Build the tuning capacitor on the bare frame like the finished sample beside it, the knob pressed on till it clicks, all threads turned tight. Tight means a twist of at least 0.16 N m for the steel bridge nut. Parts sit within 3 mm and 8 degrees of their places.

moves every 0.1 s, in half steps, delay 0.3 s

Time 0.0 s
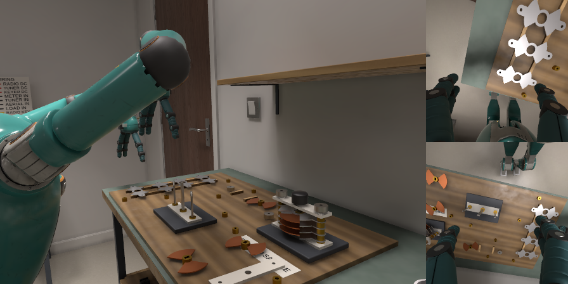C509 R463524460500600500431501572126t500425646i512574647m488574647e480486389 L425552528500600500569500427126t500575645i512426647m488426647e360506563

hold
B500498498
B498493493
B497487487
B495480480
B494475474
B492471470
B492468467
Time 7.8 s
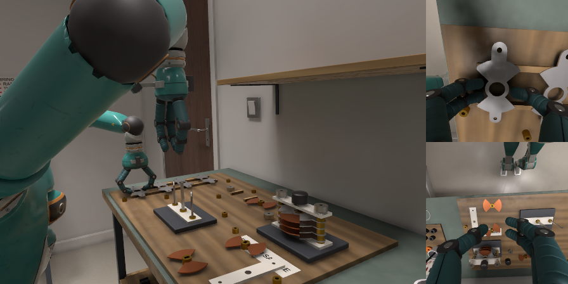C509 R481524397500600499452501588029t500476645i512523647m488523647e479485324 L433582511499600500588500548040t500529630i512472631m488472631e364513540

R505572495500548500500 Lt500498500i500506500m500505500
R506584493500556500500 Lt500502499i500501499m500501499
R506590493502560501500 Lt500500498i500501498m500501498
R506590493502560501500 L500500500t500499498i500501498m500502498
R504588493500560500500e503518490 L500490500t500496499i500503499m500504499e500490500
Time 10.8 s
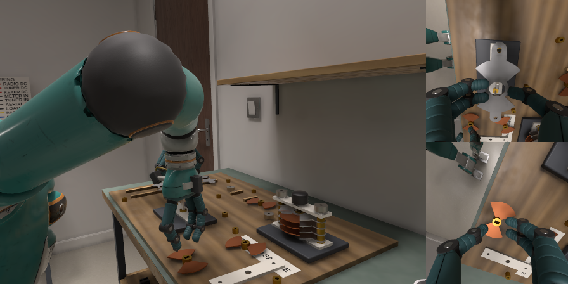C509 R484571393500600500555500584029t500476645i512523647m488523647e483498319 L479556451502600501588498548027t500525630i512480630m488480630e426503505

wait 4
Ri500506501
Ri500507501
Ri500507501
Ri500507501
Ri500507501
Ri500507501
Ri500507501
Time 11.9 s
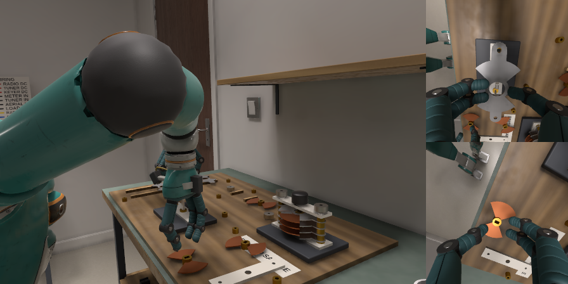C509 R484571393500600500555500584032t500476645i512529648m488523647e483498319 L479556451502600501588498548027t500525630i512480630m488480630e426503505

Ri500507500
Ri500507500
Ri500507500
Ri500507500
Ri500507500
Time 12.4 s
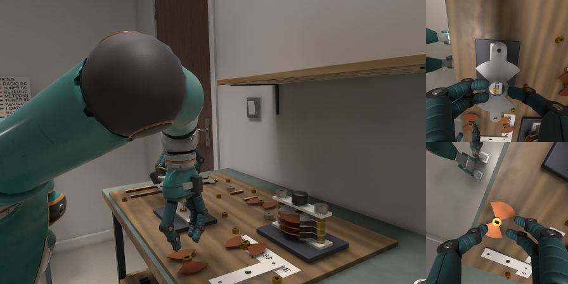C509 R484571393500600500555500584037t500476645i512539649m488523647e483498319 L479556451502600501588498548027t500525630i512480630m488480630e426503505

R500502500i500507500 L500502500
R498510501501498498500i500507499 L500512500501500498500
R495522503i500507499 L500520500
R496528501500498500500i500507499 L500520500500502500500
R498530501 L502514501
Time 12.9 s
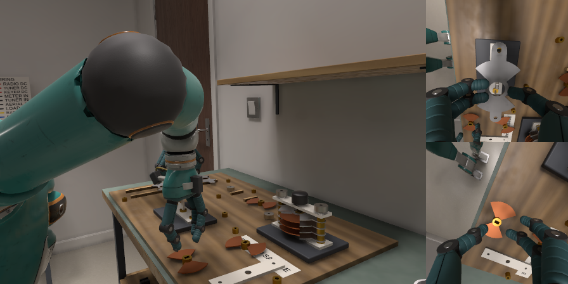C509 R484571393500600500555500584042t500476645i512549649m488523647e483498319 L479556451502600501588497548027t500525630i512480630m488480630e426503505

R500526500 L500512500
R500520500i500502500 L500512500
R500514500i500502500 L500522500
R500508500 L500534500
R500504500i500502500 L500544500
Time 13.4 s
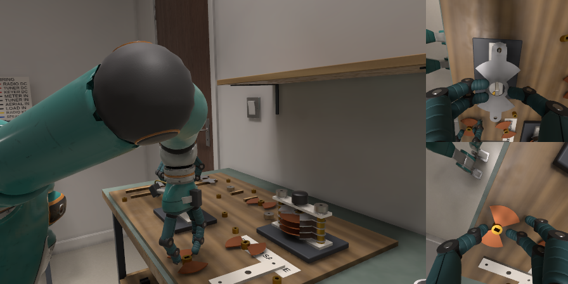C509 R483579393500600500554500584046t500476645i512556648m488523647e484500320 L479561451503600502588497547027t500525630i512480630m488480630e426505505

L500548500
Ri500502500 L498544499
L500540500
Ri500502500 L501530498
L501520498
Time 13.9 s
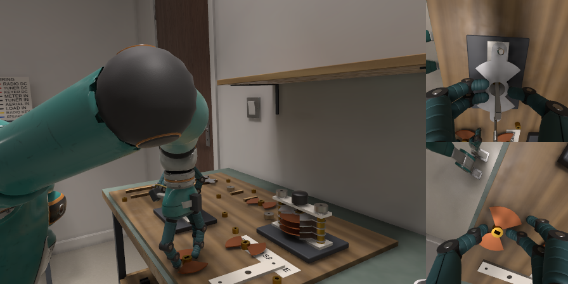C509 R483580393500600500554500584047t500476645i512559648m488523647e485501321 L479571451503600502588497547027t500525630i512480630m488480630e427510506

Ri500502500 L500510500
Ri500502500
hold
Ri500502500
Ri500502500
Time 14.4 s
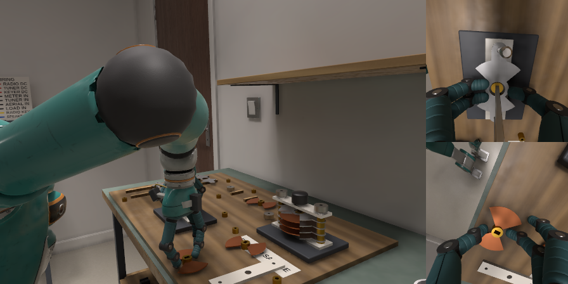C509 R483580393500600500554500584048t500476645i512561648m488523647e485501321 L479577451503600502588497547027t500525630i512480630m488480630e428514506

hold
Rt500505500i500502500m500497500
Ri500502500 Lt500496498i500502500
Rt500505500
Rt500503500i500502500m500497500
Ri500502500m500496500
Ri500502500
Ri500502500m500496500 Lm500503499
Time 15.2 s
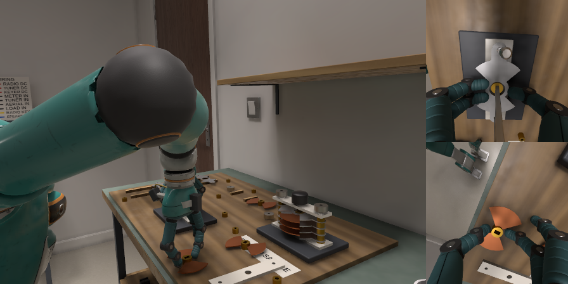C509 R483580393500600500554500584045t500481645i512566648m488520647e485501321 L479577451503600502588497547027t500525630i512480631m488480630e428514506

Ri500502500m500496500
Ri500503499m500495499
Ri500503499m500495499 Li500503499
Rt500501500i500503499m500495499
Rt500502500
Rt500503500
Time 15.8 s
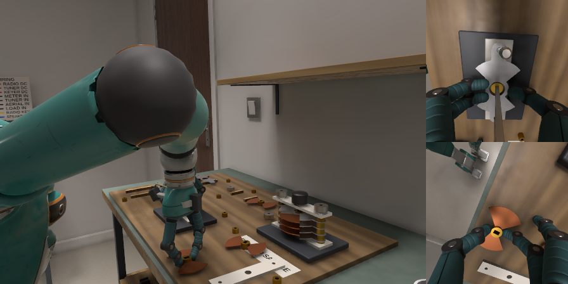C509 R483580393500600500554500584043t500482645i512570648m488515647e485501321 L479577451503600502588497547027t500525629i512480631m488480631e428514506

R500494500t500504500i500501500 Lt500498499i500501500m500501500
R500484500t500505499 L500502500t500499500i500501500m500501500
R500474506500494500500t500505498i500502500e496484501 L500496500t500502500i500498500m500498500
R499466518500482500500 L500484500t500503500i500497500m500497500
R496460534500470500500 L500464500t500505500i500495500m500495500
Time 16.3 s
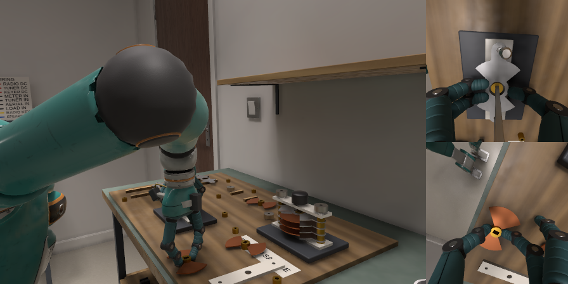C509 R483580393500600500554500584044t500482646i512572647m488514647e485501321 L479577451503600502588497547027t500525630i512480631m488480631e428514506

R493460546500462500500 L499442502t500503500i500495500m500495500
R494456557500452500500 L491424510500502500500t500501500
R493450567500442500500 L476416520499508502500t500499500
R491448574500438500500e511472570 L457426535499512502500
R490450578500436500500 L438448549499514504500
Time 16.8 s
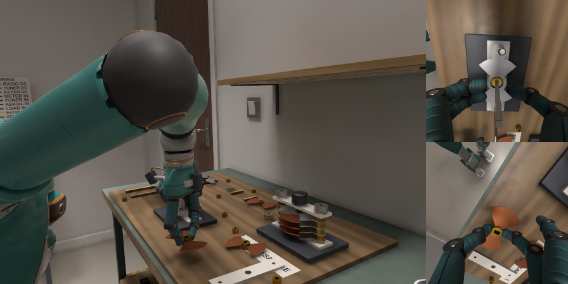C509 R482571400500600500536500593044t500484645i512575647m488515647e486496326 L479570451503600502588497547035t500529630i512476631m488476631e427510506

R490454578500434500500 L425474560499516504500e433482560
R492458579502434501500 L419496564499518504500
R493458577502436499500 L417512564499518504500
R493462577501436498500 L420524562498518506500
R491468576500440500500e495492577 L422528561498518506500
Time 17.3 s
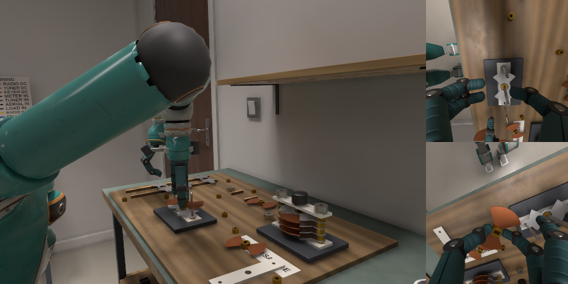C509 R480558420500600500479500598044t500484645i512575647m488515647e489490345 L466554461501600500593499537037t500528630i512474631m488474631e415502517

R492478573500444500500 L422536561500518506500
R493488562501450498500 L423542559500518506500
R494498550501460498500 L425546558501516504500
R496510534500472500500 L433546552499514504500
R498518520502482501500 L444546542499514504500e429510517
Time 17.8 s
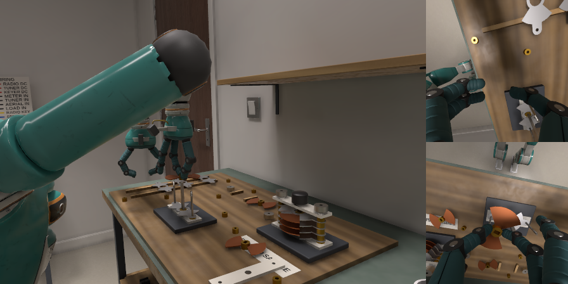C509 R478549440500600500429500571044t500484645i512575647m488515647e489489366 L444560479497600499598503521036t500528630i512474631m488474631e393506532

R499516510502490501500 L458542532501512504500
R501508502 L476530518
L490518507499502502500
L497508503
hold
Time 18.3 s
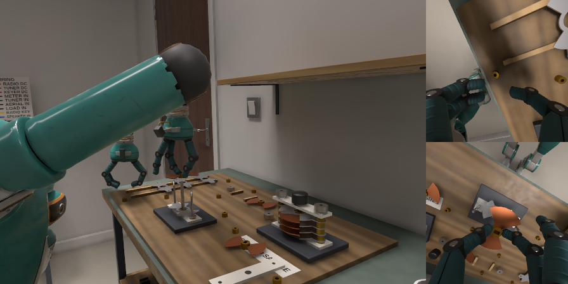C509 R476551449500600500414500551044t500484645i512575647m488515647e489492374 L427572491494600499600506507036t500528630i512474631m488474631e373510539

hold
hold
hold
hold
hold
hold
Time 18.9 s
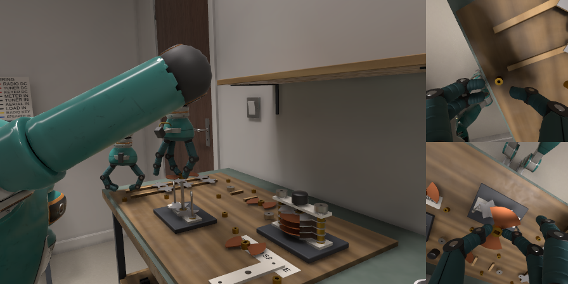C509 R477551449500600500414500551044t500484645i512575647m488515647e489492374 L426575493493600499600507506036t500528630i512474631m488474631e371511539

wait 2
R498506501504494499500 L502522499501502498500t500494500i500506500m500505500
R496512501511488499500 L504540499
R496516501 L502540501m500505500
R498518499 L502528501t500497500i500506500m500505500
R500526500 L500518500i500506500m500505500
R500532500e503508503 L500510500t500498500i500506500m500505500
R500538500e504510501 Lt500497500i500506500m500505500
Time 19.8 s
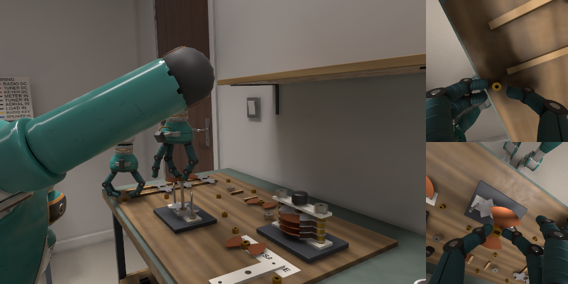C509 R476553449500600505411498546044t500484645i512575647m488515647e490494372 L427581493493600500600507505027t500522630i512479631m488478631e372514540

R501542498e505514504 Lt500496500i500506500m500505500
R501544498 Lt500496500i500506500m500505500
R500540500 Lt500496500i500506500m500505500
R498540499 Lt500496500i500506500m500505500
R500534500 Lt500495500i500505500m500505500
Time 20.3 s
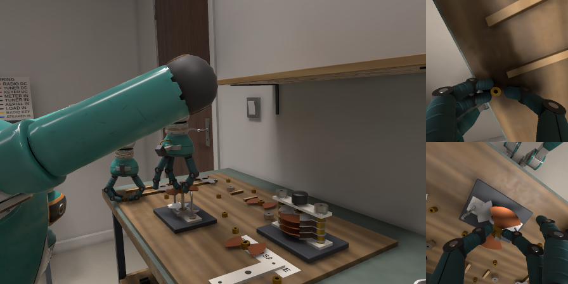C509 R476563449500600505411498546044t500484645i512575647m488515647e491497373 L427584493493600500600507505016t500519630i512487631m488485631e373515540

R501524498 Lt500500499i500501499m500501499
R501516498 Lt500498498i500502498m500502498
R500508500 Lt500496497i500503497m500503497
Lt500495497m500504498
hold
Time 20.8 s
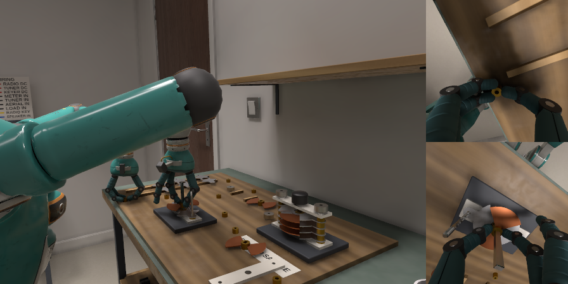C509 R476572449500600505411498546044t500484645i512574647m488515647e493501373 L427584493494600500600506505006t500515631i512493632m488490632e373515540

Lt500495498i500505498m500505498
Rt500499500i500495500m500498499 L500498500
R500500500i500488500 L500490500
L502478499i500504498
R501490498i500490499 L512460493502496501500
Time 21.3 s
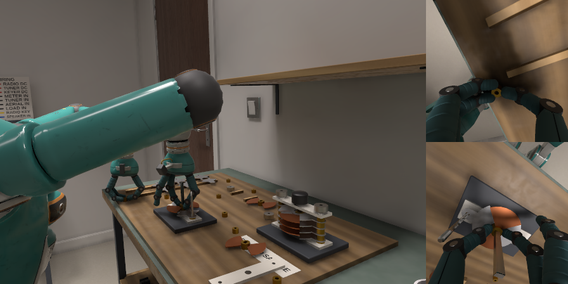C509 R476573449500600505411498546044t500484645i512574647m488515647e493502374 L427584493494600500600506505005t500514629i512494630m488490631e373515540

R501476498i500490499 L525446484502492501500
R500454500i500489500 L546440471499488502500
R500434500i500488500e487466494 L563442460499486502500e576478480
R500414500i500487500e483458493 L573446454500484500500e585474472
R503404497i500488500e484460489 L576452453500482500500
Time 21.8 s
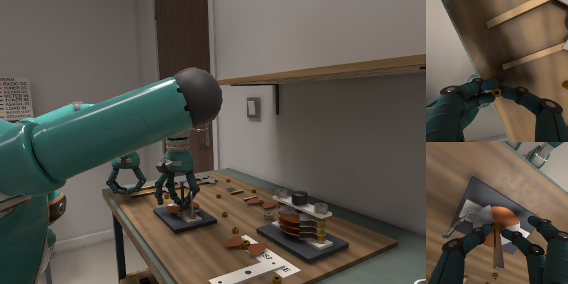C509 R476571449500600505411498546037t500483645i512559647m488514647e493501373 L429576491493600500599507508005t500514629i512494631m488490631e375512539

R513410489499496502500i500488500e487466486 L578458452499482502500
R528424481498494501500i500488500e491474479 L581462448499482502500
R553452467498492499500i500488500e501492467 L584468447498482499500
R571482454498490499500i500488500e508506457 L579474450498484499500
R580508446496490499500i500488500 L573482454500486500500
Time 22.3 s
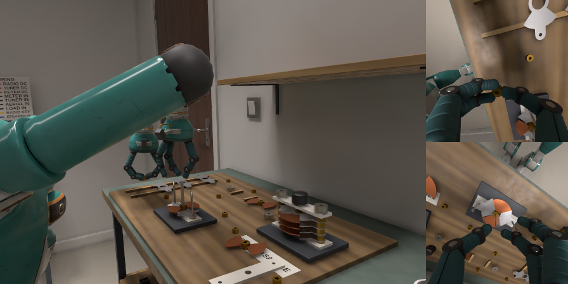C509 R477549448499600505411497545027t500483645i512541647m488513647e489492370 L448562479492600499597508523005t500514629i512494631m488490631e397507530

R580528446496490499500t500494500i500491500m500509500 L561490461500488500500
R575546449496490499500 L541504474500490500500
R569558455498490499500 L523510486
R561570461499490498500m500503500e511530468 L510508494499498498500
R551576467497492497500
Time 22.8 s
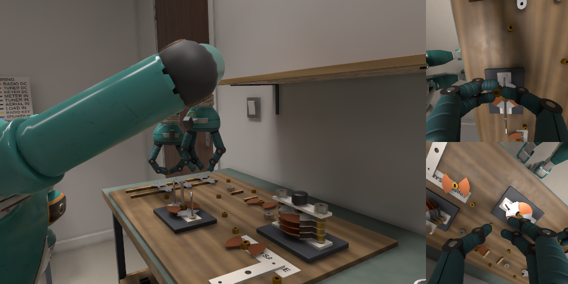C509 R496545436499600502407498537020t500482645i512525647m488515647e492494360 L468555466491600497592509537005t500514629i512494631m488491631e416505516

R536576475498494499500
R523572484498496499500
R510552493
R503532497
R500514500
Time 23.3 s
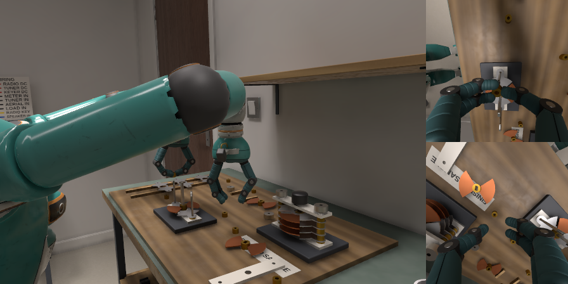C509 R511564426499600500404499530028t500477645i512522647m488522647e495503352 L471557464492600496591509540005t500514629i512494631m488491631e419505514

Li500503499m500506497
hold
hold
hold
hold
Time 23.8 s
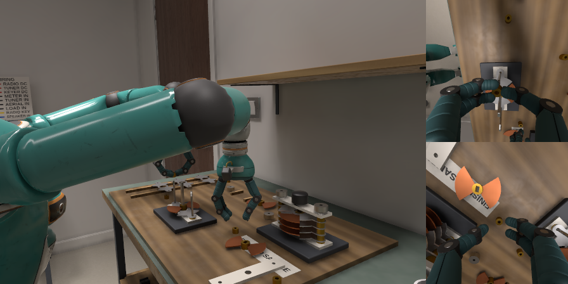C509 R512572425500600500404500529028t500477645i512522647m488522647e496507351 L471557464492600496591508539005t500514629i512494631m488491631e418505514

hold
R499520502500498500500t500505500i500495500m500495500 L499508502498500501500
R498540506 L499514504494498500500
R499542504t500505500i500495500m500495500e503514503 L499518502
R499530502t500505500i500495500m500495500e501506502 L500520500
R500516500t500505500i500495500m500495500 L500526500
